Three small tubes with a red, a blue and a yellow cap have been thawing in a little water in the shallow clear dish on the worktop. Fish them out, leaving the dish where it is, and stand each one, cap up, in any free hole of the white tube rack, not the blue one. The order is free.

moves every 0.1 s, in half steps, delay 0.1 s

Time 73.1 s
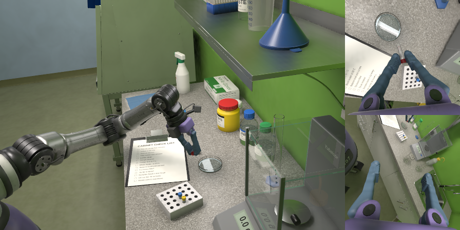C528 R400606346560554559580462454100e337638273 L505661481535593493572468439011e429655520

L472484455477472514500
L474488455477472514500
L474492455477472512500
L474494455479472512500
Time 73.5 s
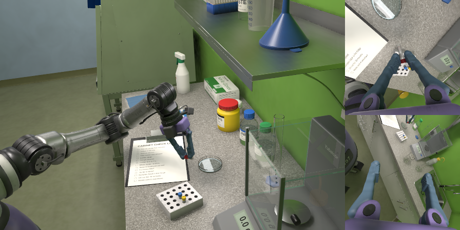C528 R400606346560554559580462454100e337638273 L499658471528595485586468461011e432653519

L474498457479472512500e500498500
L478502460477474512500
L479508462477474512500
L481512464477472514500
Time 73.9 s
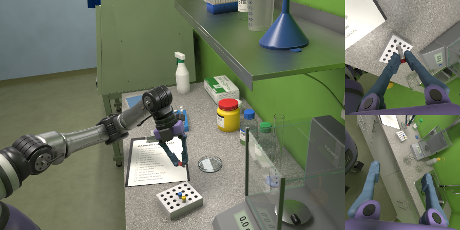C528 R400606346560554559580462454100e337638273 L494658462525594474595471486011e432653519

L483514466479472514500
L487518469479472512500
L488522475479472512500
L494524481481476510500
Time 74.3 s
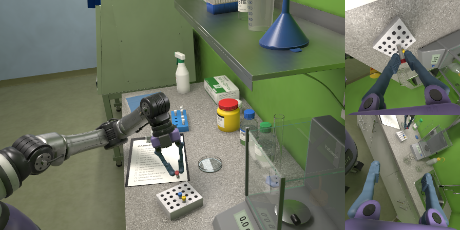C528 R400606346560554559580462454100e337638273 L490661455522591464597481511011e431658518

L497522488485482509500
L499516492489488505500
L498510496492492503500
L500506498496494502500
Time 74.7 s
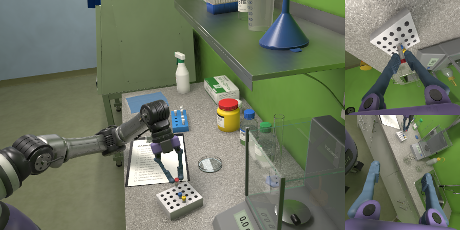C528 R400606346560554559580462454100e337638273 L490665452522588458596488525011e428665516

hold
L500502500
hold
hold
hold
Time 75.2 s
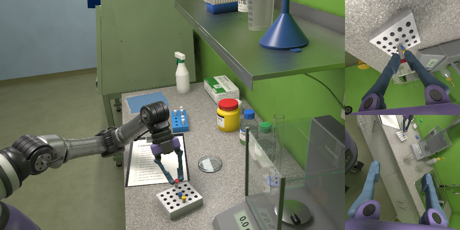C528 R400606346560554559580462454100e337638273 L490666452522587457596488527011e428666516

hold
L500512500
L500522498
L500522498
L500516500
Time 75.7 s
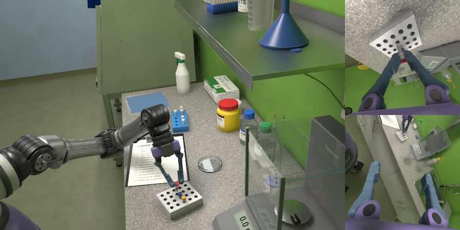C528 R400606346560554559580462454100e337638273 L490669452522587457596488527011e427668516

L500510500
L500506498
L500504496
L501504494
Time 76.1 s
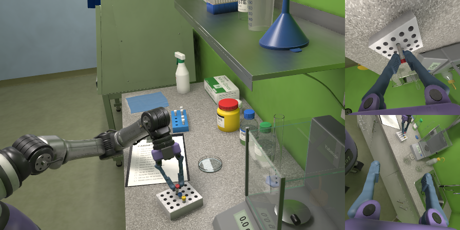C528 R400606346560554559580462454100e337638273 L490671451522587457596489527011e426669516

L502504496498500500500
L502502500494500499500
L500502504486500497500
L497504508479500492500
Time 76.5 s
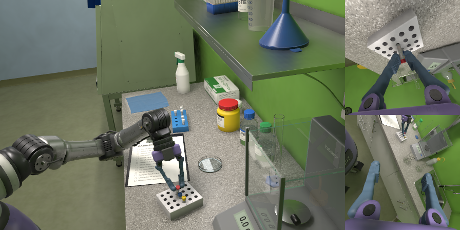C528 R400606346560554559580462454100e337638273 L490672451523586454596489527011e425670515

L495506510473500491500
L497508510471500491500
L497510508475500492500
L497512506482500494500
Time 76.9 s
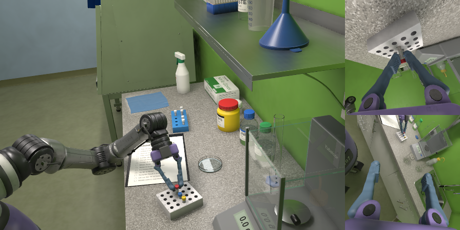C528 R400606346560554559580462454100e337638273 L489673453528573438595488529011e417682512

L500512504488500495500
L500512504492500497500
hold
L500502500
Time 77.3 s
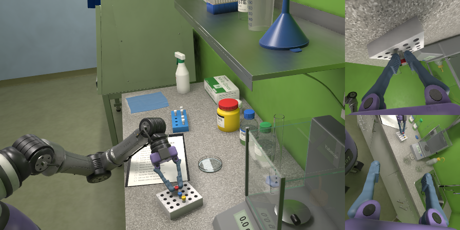C528 R400606346560554559580462454100e337638273 L489676454530567432595488530011e412688508

hold
hold
L500500500500500500511
hold
hold
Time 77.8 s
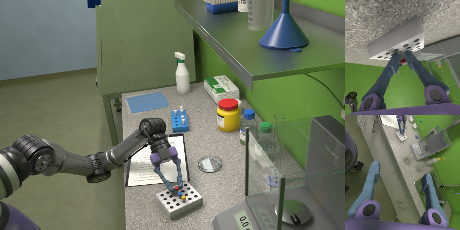C528 R400606346560554559580462454100e337638273 L489676454530567432595488530011e411688508

hold
L500498500
L500488500
L500478500
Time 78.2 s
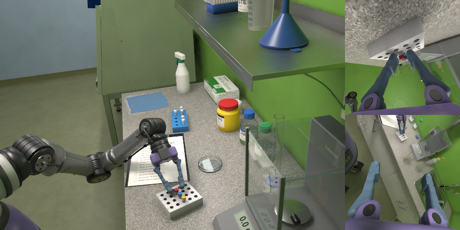C528 R400606346560554559580462454100e337638273 L489676454530567432595488530022e411688508

L500484500
hold
hold
hold
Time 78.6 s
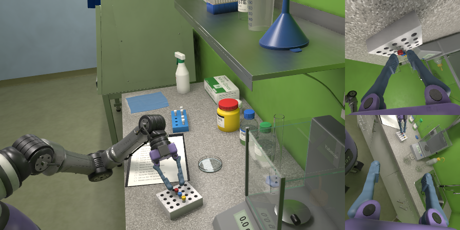C528 R400606346560554559580462454100e337638273 L489673454530567432595488530022e413687509

hold
hold
L498482504500500500540
L495462510500500500540
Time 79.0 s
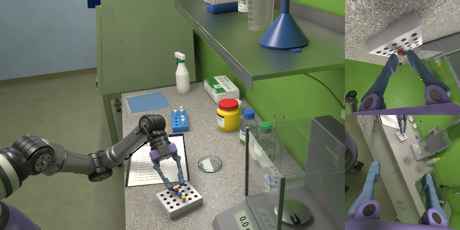C528 R400606346560554559580462454100e337638273 L489673454530567432595488530022e413687509

L492446523500500500540
L489440535500500500540
L486442545500500500537e505462531
L485448549e490454543
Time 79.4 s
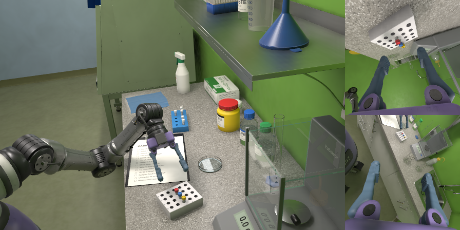C528 R400606346560554559580462454100e337638273 L487662459530567432594488530079e416683511

L486458543e487460537
L489468535e494474520
L494478526e497484512
L497486516e495488510
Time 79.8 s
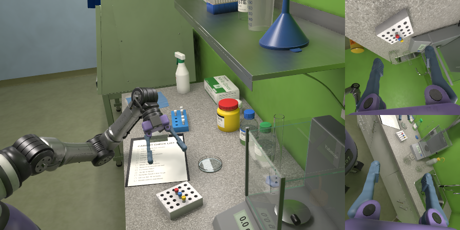C528 R400606346560554559580462454100e337638273 L484652468530567432595488530100e414675518

L497494508e495494506
hold
hold
hold
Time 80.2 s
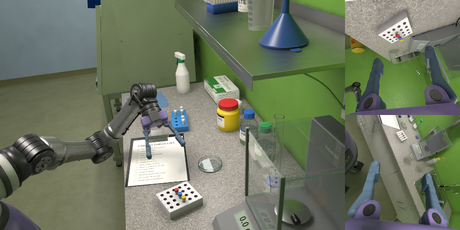C528 R400606346560554559580462454100e337638273 L483651470530567432595488530100e414673520

hold
hold
hold
hold
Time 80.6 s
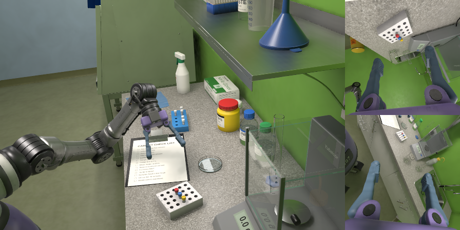C528 R400606346560554559580462454100e337638273 L483651470530567432595488530100e414673520

hold
hold
hold
hold
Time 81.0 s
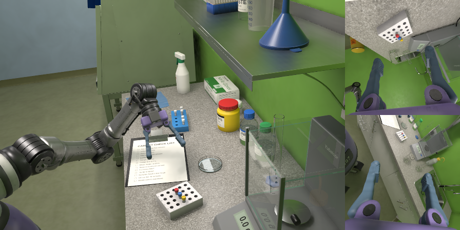C528 R400606346560554559580462454100e337638273 L483651470530567432595488530100e414673520

done
